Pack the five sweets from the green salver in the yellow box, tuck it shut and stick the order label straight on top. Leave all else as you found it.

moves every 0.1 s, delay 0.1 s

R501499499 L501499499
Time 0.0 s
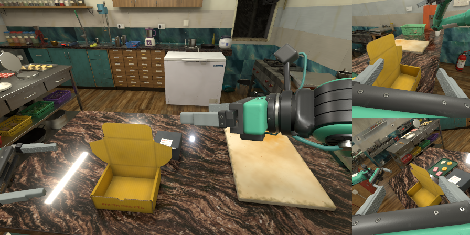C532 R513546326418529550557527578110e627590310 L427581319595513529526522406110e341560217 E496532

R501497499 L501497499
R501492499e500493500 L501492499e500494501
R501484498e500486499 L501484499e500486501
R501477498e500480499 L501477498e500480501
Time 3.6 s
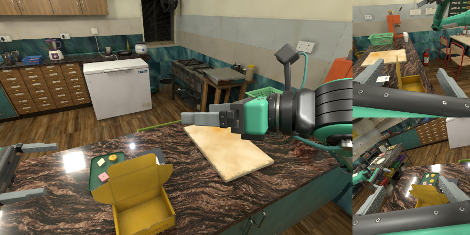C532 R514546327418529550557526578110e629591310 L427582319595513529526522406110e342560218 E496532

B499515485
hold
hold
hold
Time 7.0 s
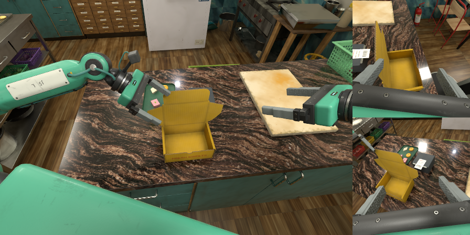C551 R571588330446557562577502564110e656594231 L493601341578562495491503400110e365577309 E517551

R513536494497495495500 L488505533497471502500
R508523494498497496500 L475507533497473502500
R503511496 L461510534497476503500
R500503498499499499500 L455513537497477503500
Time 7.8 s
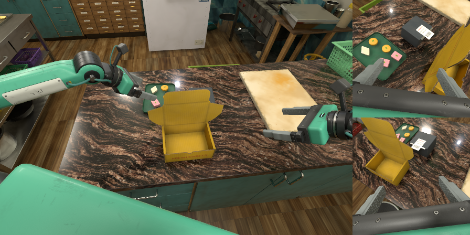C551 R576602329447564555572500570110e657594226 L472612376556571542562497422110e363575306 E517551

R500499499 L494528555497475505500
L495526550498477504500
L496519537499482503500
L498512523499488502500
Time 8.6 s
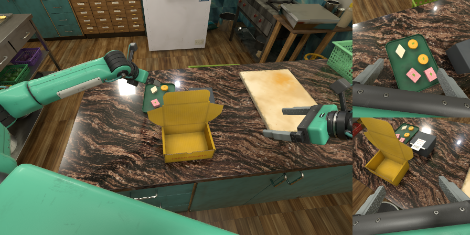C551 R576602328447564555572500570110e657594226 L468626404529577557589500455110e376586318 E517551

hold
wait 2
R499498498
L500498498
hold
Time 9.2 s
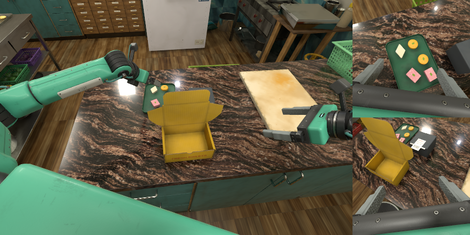C551 R575602328447564555572500570110e656594226 L468626404529577557589500455110e376586318 E517551

hold
hold
L499505505499502501460
L499511512497505502460
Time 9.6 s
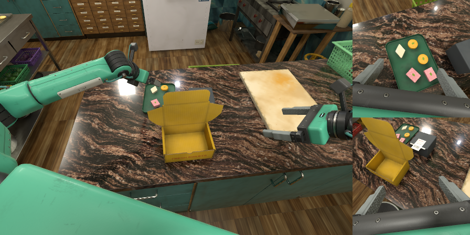C551 R575602328447564555572500570110e656594226 L468627404529577556589500454095e377586319 E517551

R500500499 L499520521494508504460
L498528529492511506473
L498532532491513506500
L498531531492512506500
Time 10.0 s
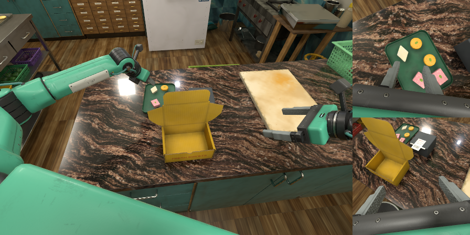C551 R575602328447564555572500570110e656594226 L467638416531585542580500441047e386588326 E517551

L498522523494509505500
L498514514496506503500
L498506506
L499500501500501501500
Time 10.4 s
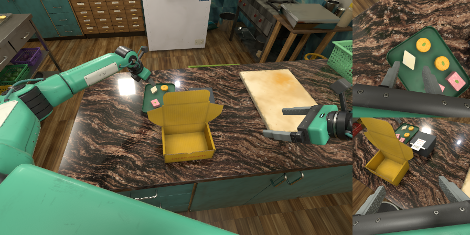C551 R575602328447564555572500570110e656594225 L466646424531589533574499433047e394590330 E517551

hold
hold
L502504501
L503510503
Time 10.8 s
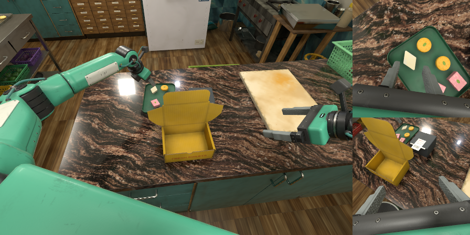C551 R575602328447564555572500570110e657594225 L466646424530589533574500433047e395590331 E517551

L505518505
L507523507500501500500
L507524506
L504521503
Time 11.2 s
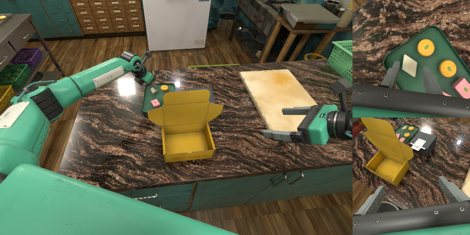C551 R575602328447564555572500570110e656594225 L469655427531589533573500432047e401594333 E517551

L501514500
L499508499
hold
L500500499
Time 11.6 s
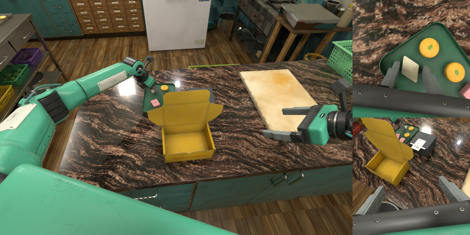C551 R575602328447564555572500570110e656594225 L469660428531589533573500432047e402596333 E517551

L500499499500500500483
L500499499
hold
hold
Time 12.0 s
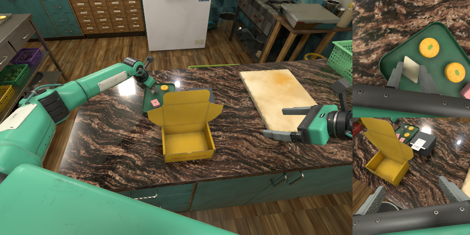C551 R575602328447564555572500570110e656594225 L469660428531589533573500432033e402596333 E517551

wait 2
L500493499
L499487498
L497479495501499500500
L494472489501498500500e484486498
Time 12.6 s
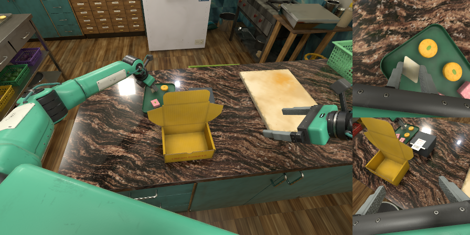C551 R575602328447564555572500570110e656594225 L469656427530589533574500432033e400594332 E517551

L488468477500495500500
L485470464499493499500
L487474454500491499500
L491479447500489500500
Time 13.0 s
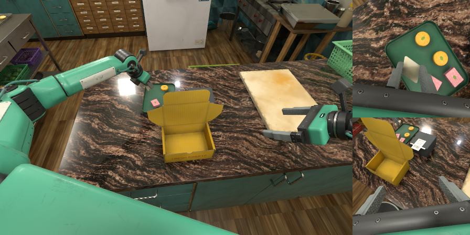C551 R575602328446564555572500570110e657594225 L464643413527589537580500440033e385588326 E517551

L495483443499489500500
L498484442499489500500
L499484442499488500500
L499485441499488500500
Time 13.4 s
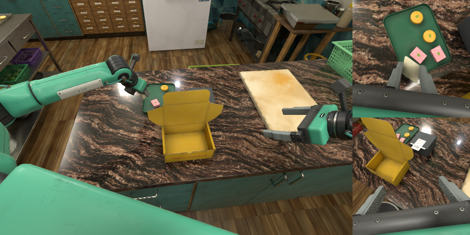C551 R575602328447564555572500570110e657594226 L463636389520589541589500455033e374584317 E517551

L498485441499488500500
L498485441500488500500
L498485441500488500500e492493492
L499486441499488500500
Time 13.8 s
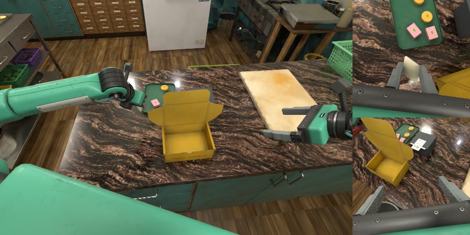C551 R575602328447564555572500570110e657594226 L462630364513589544596500471033e367581311 E517551

L503487444499488500500
L509491449499488500500
L523498462499489500500
L538506476499490500500
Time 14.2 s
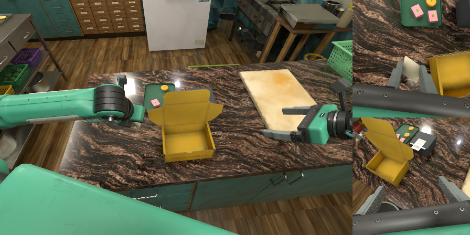C551 R576602329447564555572500570110e657594226 L467626344506589545599499488033e372585315 E517551

L550512486499491501500e564538540
L556515491500492501500e571528540
L558515492500492500500e572508541
Re501498500 L558515492500492499500e570491540
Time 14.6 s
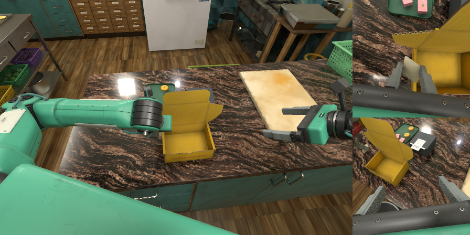C551 R575602328447564555572500570110e656594226 L490632339499589545600500501033e401596332 E517551

L555514492500493499500e568482534
L550513493500494500500e564481526
L537509495500495500500e547482518
L523506496500497499500e531485510
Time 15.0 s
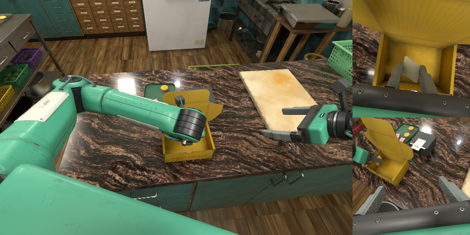C551 R575602328446564555572500570110e656593226 L510638338494589545599501511033e427589344 E517551

L510502497e514491505
hold
L498499499499500500500
hold
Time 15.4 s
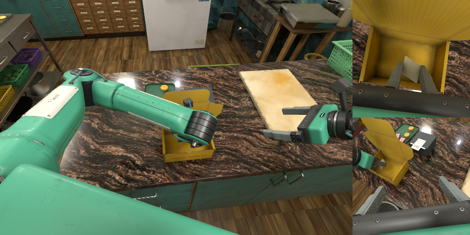C551 R575602328447564555572500570110e657593226 L513639337494589545599500512033e431586345 E517551

hold
L498504503
L497510507
L494519513
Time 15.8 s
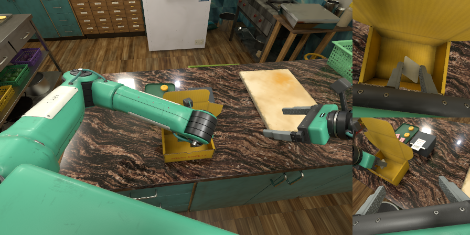C551 R575602328446564555572500570110e656593226 L513641339494589545599500513033e429587345 E517551

L493526517
L493529518
L494528516
L495523510
